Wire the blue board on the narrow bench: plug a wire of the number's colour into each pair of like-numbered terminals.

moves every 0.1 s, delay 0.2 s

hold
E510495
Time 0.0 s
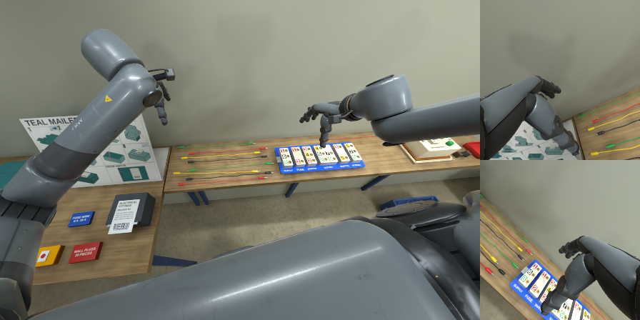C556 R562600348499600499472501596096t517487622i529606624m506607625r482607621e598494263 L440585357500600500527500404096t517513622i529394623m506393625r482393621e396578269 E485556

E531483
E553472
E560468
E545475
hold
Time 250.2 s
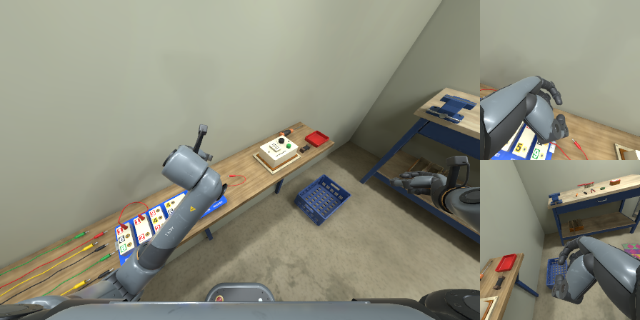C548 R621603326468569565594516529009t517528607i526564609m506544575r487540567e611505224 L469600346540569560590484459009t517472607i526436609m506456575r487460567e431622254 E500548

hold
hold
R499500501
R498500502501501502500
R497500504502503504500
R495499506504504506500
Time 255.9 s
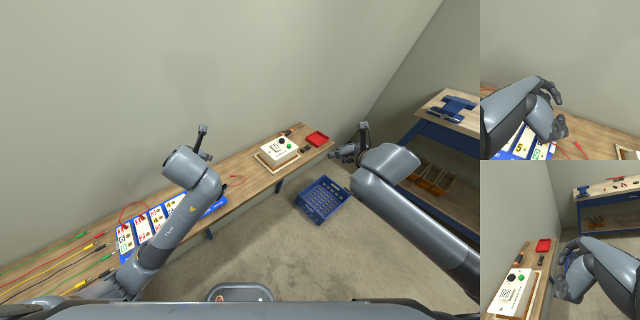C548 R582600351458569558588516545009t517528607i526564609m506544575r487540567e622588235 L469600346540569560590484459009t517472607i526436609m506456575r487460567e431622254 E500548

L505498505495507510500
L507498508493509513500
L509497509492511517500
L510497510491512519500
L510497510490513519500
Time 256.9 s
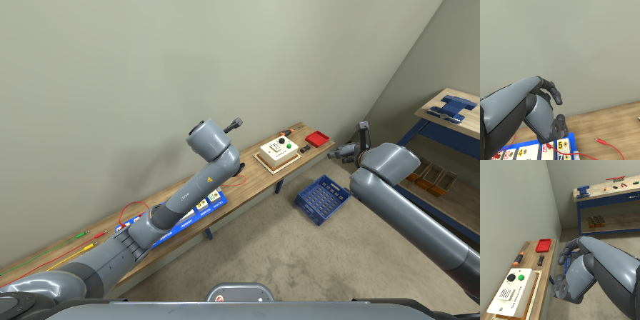C548 R582600351458570558588516545009t517528607i526564609m506544575r487540567e622588235 L476598353513594530572512432009t517472607i526436609m506456575r487460567e432612277 E500548

L512498510491513520500e526494509
L511499510491513519500e520492510
L510499509491513519500e516491511
L511500509491513519500e512490512
L512504509491513519500e506489513
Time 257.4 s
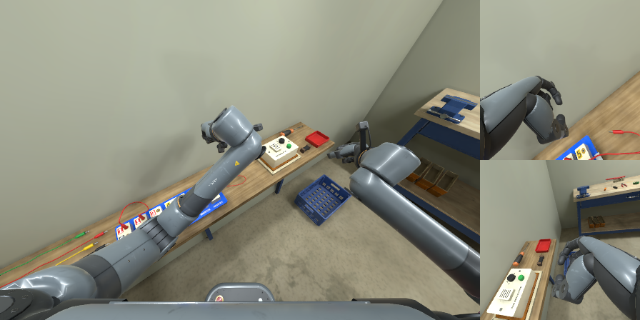C548 R581600351458570558588516545009t517528607i526564609m506544575r487540567e622588236 L480598358483598513548520414009t517472607i526436609m506456575r487460567e448611283 E500548

L512511510491513519500
L511528510492511516500
L511544510494509512500
L509554508497505507500
L506555506
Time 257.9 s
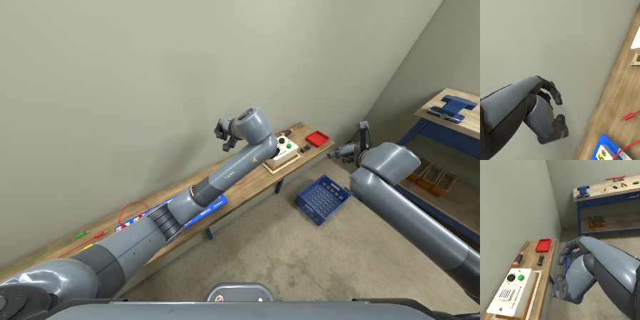C548 R581600351458570558588516545009t517528607i526564609m506544575r487540567e622588236 L486603363452588504520516403009t517472607i526436609m506456575r487460567e451606288 E500548

L505551505
L504544504
L503533503
L502523502
L502511501
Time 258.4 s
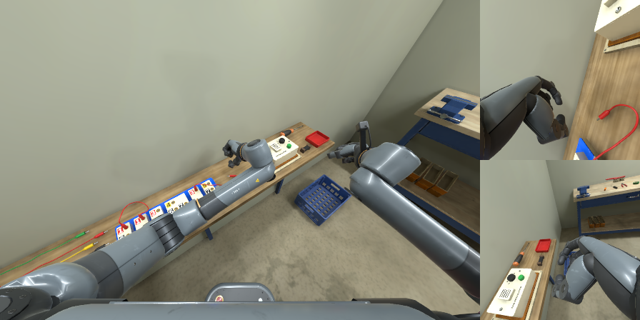C548 R582600351458570558588516545009t517528607i526564609m506544575r487540567e622588236 L489630366447584504515514402009t517472607i526436609m506456575r487460567e452610283 E500548

hold
L500500499
hold
Lt500501500i500499500
L499504500500501503500
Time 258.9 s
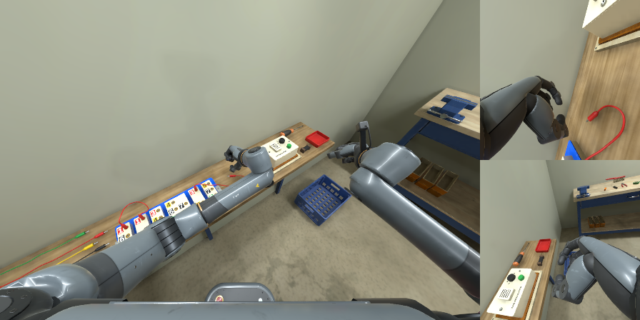C548 R582600351458570558588516545009t517528607i526564609m506544575r487540567e622588236 L490636367447585504515514402009t517472607i526436609m506456575r487460567e452611282 E500548

L499509500500501506500
L499517499501501510500e501497503
L499525499501502513500
L497531499501502514500
L498533498501502512500
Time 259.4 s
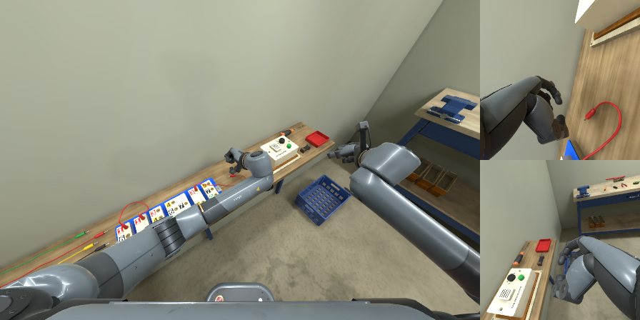C548 R582600351458570558588516545009t517528607i526564609m506544575r487540567e622588236 L490640367440580505513516402010t517473607i526435609m506456575r487460567e453610282 E500548

L499528499501501507500
L500519499
L500509500500500500500
L500503500500500500500
L500500500
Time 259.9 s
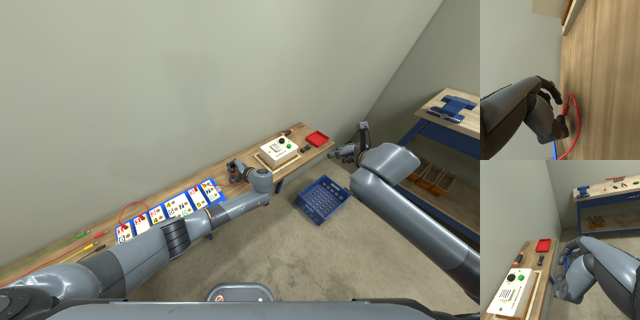C548 R582600351458570558588516545009t517528607i526564609m506544575r487540567e622588235 L488654366427568507508519402010t517473607i526435609m506456575r487460567e457610282 E500548

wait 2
L500501500
L500502500
L500503500
L500503500
L500504500
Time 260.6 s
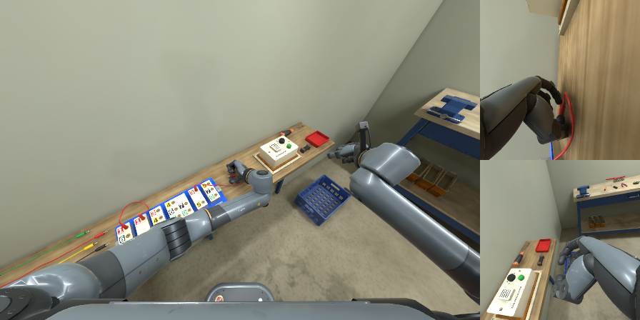C548 R582600351458570558588516545009t517528607i526564609m506544575r487540567e622588236 L488655366427568507508519402010t517473607i526435609m506456575r487460567e457610282 E500548

L500503500t501498500i500503500
Lt501495500i500505500
hold
Li499505500
Li500505500
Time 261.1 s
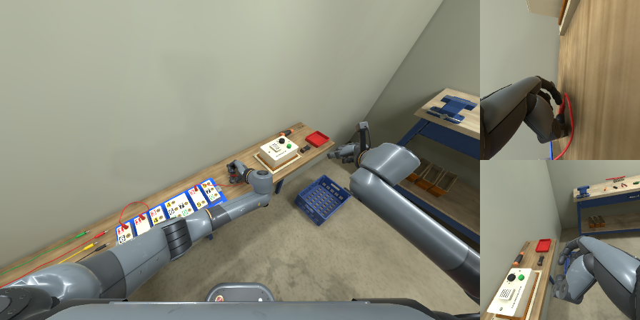C548 R582600351458570558588516545009t517528607i526564609m506544575r487540567e622588236 L489655367427568508508519402006t517470607i525436609m506456575r487460567e458610282 E500548

Li500505500
Lt500499500i500505500
Lt500498500i500505500
L499503498t500497500i500505500
Lt500497500i500505500
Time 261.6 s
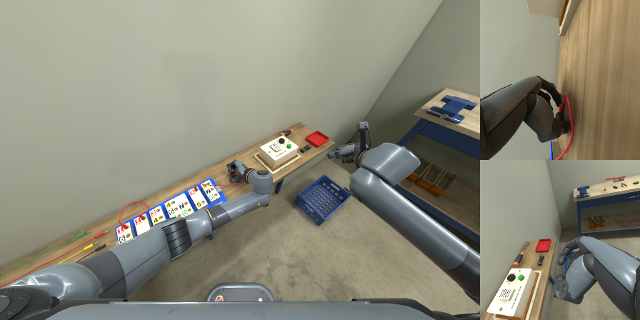C548 R582600351458570558588516545009t517528607i526564609m506544575r487540567e622588236 L489655367427568508508519402002t518467607i525441609m506456575r487460567e457610282 E500548

Lt500501500i500501500
Lt500498499i500503498m500500499r500500499
L498503499t501494497i500506496m500500497r500500497
Lt501492496i499508495
Li499508496m500500497r500500497
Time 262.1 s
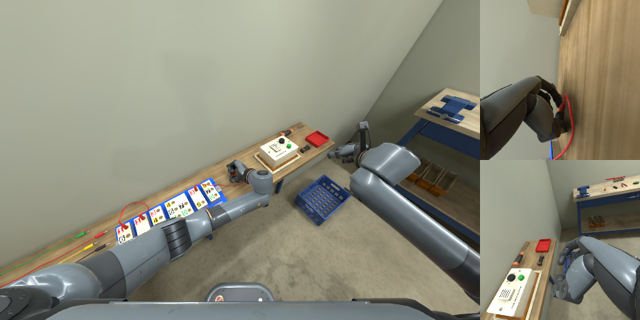C548 R582600351458570558588516545009t517528607i526564609m506544575r487540567e622588236 L489655367427568508508519402000t517466607i525443608m506456574r487460566e457610282 E500548

Lt501492496m500500497r500500497
Lm500500497r500500497
Lt502492497m500500497r500500497
Lm500500497r500500497
L500499500500500500500t502490495i499511494m500500497
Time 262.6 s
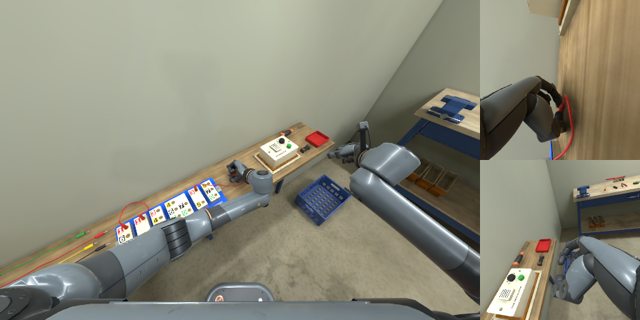C548 R582600351458570558588516545009t517528607i526564609m506544575r487540567e622588236 L489655367427568508508519402000t517465607i525443608m506456569r487460561e457610282 E500548

L499494500t504482490i499518489r500499498
L499486499t504479487i498520486m500499498
L497476496499499500500t504482490i499517489m500499498r500499498
L495469492499498501500t504487493i499513491m500500497r500499498
L494466487500497501500t504488494i499512492m500499498
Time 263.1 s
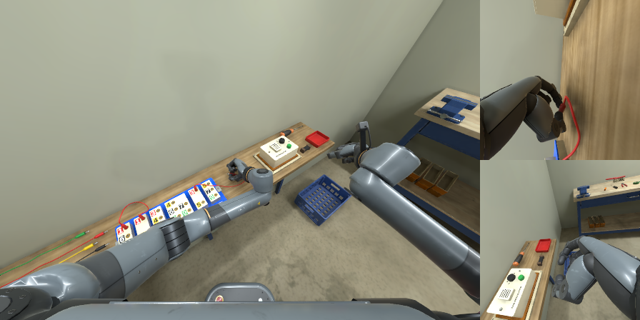C548 R582600351458570558588516545009t517528607i526564609m506544575r487540567e622588235 L488651366428569508508519402000t516465607i525444609m506456565r487459558e456610282 E500548

L493466484500496500500t504485492i499515490r500499499
R500500500 L491467483500496500500t505482490i499517488r500499500
L491467482500496501500t505480488i498519486
L491467482500496501500t506478486i499521484
L492467483500496501500t506476484i498523481m500501501
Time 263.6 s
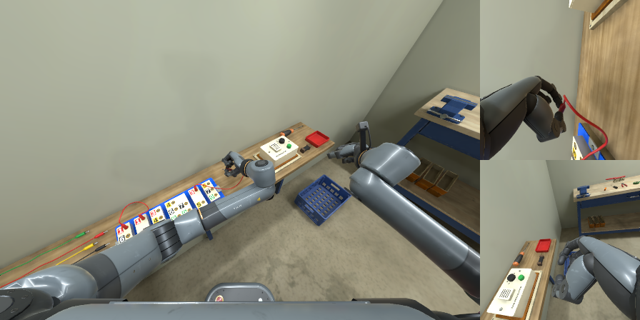C548 R582600351458570558588516545009t517528607i526564609m506544575r487540567e622588235 L484633358427569503513519403000t516465607i525444609m506454563r486457556e451612281 E500548

L492467483500496501500e507506490
L492468483500495501500t507474483i498524480e518511480
L492468482499495500500e523511478
L492469482500496501500e522508481
L493475486500497501500e517505486
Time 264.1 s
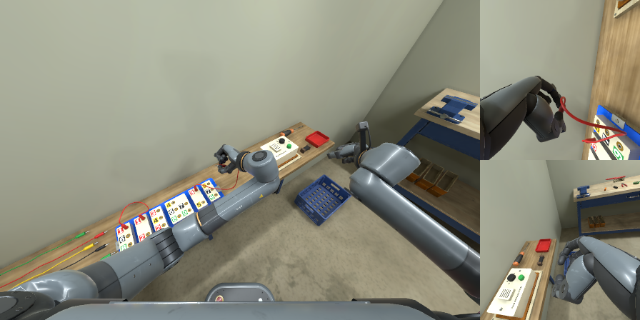C548 R582600351458570558588516545009t517528607i526564609m506544575r487540567e622588235 L480616349427569498520519404000t516464608i525444609m506455564r486457556e452615276 E500548

L495482490500498501500e513502491
L497490495t507476484i498523481e507500496
L499497499500499501500t506479487i498520485m500499499r500499499
L500500500t505483491i499517489m500499498r500499498
Lt505487493i499513491r500499499
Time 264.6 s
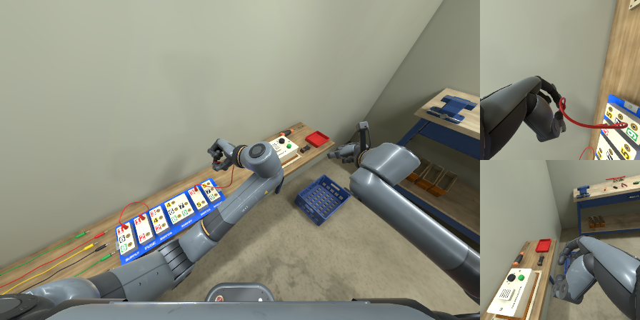C548 R582600351458570558588516545009t517528607i526564609m506544575r487540567e622588236 L477606343427568495524519405000t516464608i525444610m506455564r486457556e460617270 E500548

hold
L500500501m500500501r500500501
L500500504500497500500
L500500506500495500500e510497503
hold
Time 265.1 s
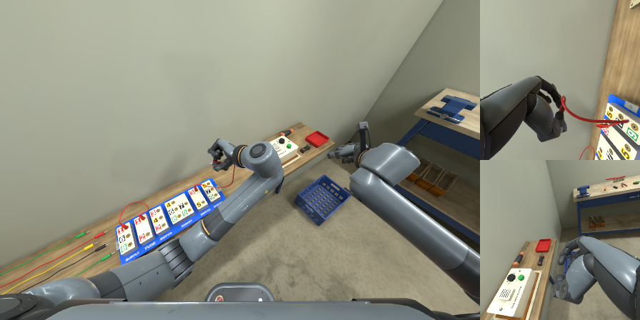C548 R582600351458570558588516545009t517528607i526564609m506544575r487540567e622588236 L477606343427568494525519405000t517465608i525444609m506454562r486456556e460617270 E500548

L500500502
hold
hold
hold
hold
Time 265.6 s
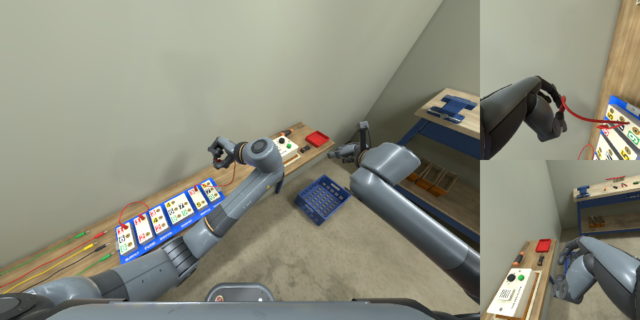C548 R582600351458570558588516545009t517528607i526564609m506544575r487540567e622588236 L477606345427568491529519406000t517465608i525444609m506454563r486456556e463616271 E500548

hold
hold
hold
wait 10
L493499498500503500500e489503499
L485498495500506500500e477506496
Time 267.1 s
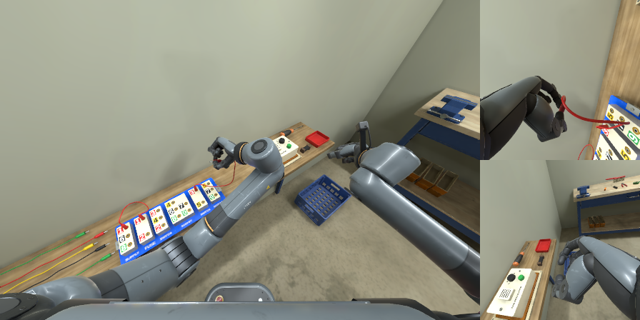C548 R582600351458570558588516545009t517528607i526564609m506544575r487540567e622588236 L477606345427568491529519406000t517465608i525444609m506454563r486456556e463616271 E500548

L475498493500510499500e472511486
L468497491500513499500
L465497490500515500500t504485492i499514491r500501500
L465496490500515500500t504483490i499516489
L465496490500515500500t505480488i499518487
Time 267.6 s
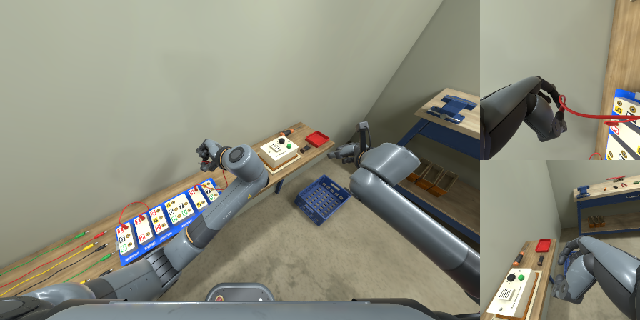C548 R582600351458570558588516545009t517528607i526564609m506544575r487540567e622588235 L466605342427569504513519403000t517465608i525444609m506454563r486456556e452620265 E500548

L467497490500514501500t505478486i498520485
L473497492500512501500t506476484i499522483
L481498494500508500500t506473481i498524480
L491499497500504500500
L497500500t506475483i498523481
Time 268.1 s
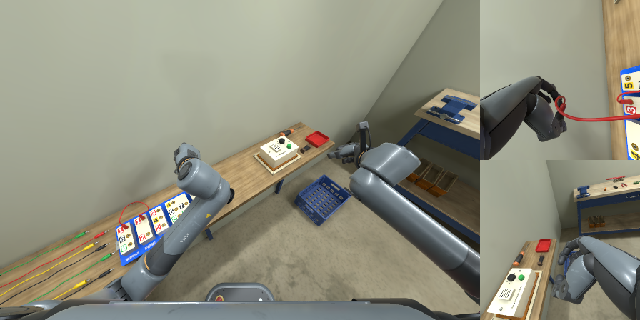C548 R582600351458570558588516545009t517528607i526564609m506544575r487540567e622588236 L450603337430568522488518403000t517465608i525444610m506454563r486457556e433624250 E500548

Lt507479487i499520485m500500499r500499499
Lt506483490i499516489m500500498
Lt505487493i499513492m500500499
hold
Lm500500501r500500501 B500500508
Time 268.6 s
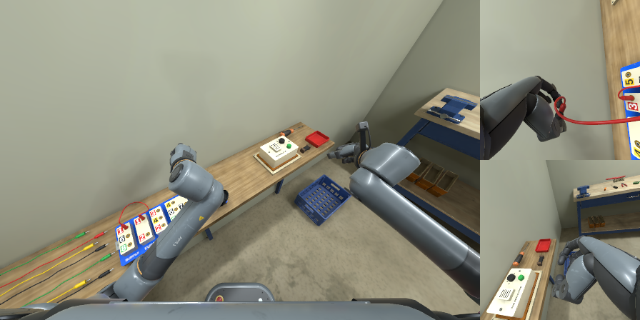C548 R582600351458570558588516545009t517528607i526564609m506544575r487540567e622588235 L448603337431568523486518403000t517465608i525444610m506454562r486456555e431623247 E500548

B500500522
R499500501 B500500541
L498500500 B500500555
L497500500 B500500565
R498500500 B500500569
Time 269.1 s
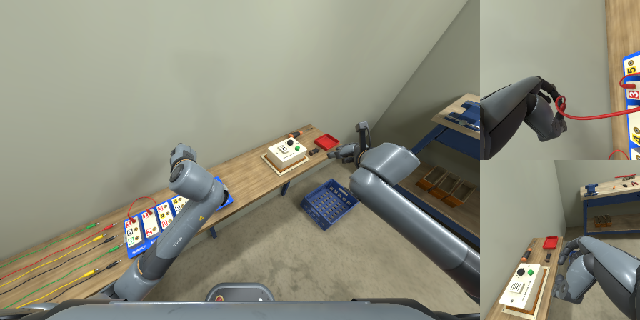C548 R581600351457569558588516545009t517528607i526564609m506544575r487540567e622588233 L448603337430568523486518403000t517465608i525444610m506454562r486456556e431624249 E500548

L499500499 B500500569
B500500564
B500500554
L501500500 B500500540
B500500523
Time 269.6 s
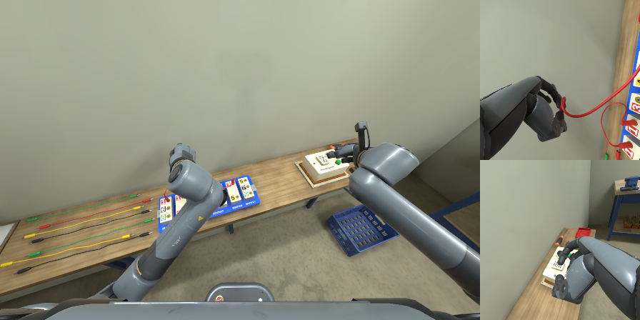C548 R581600351458570558588516545009t517528607i526564609m506544575r487540567e623588233 L448603337431568523486518403000t517465608i525444610m506454562r486456556e431623249 E500548

R502500499
L502499500
R502500499
hold
hold
